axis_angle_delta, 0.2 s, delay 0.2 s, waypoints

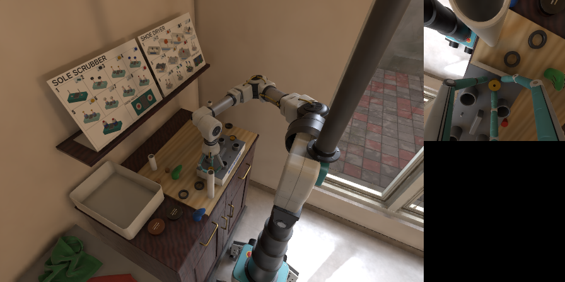R 393 -118 92, 1 -4 -100, 99 -13 2, 37, tips 0 -25 199, 22 13 199, -21 12 199. Base. Camera 44 551 1019, 33 -64 -69, -89 -46 0

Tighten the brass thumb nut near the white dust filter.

position: 0.0 0.0 0.1; rotation: -0.01 0.04 1.00 52.6; gripper: 3.4; thumb: 0.0 0.2 0.0; index: -0.2 -0.1 0.0; middle: 0.1 -0.1 0.0
base: 0.0 0.0 0.0
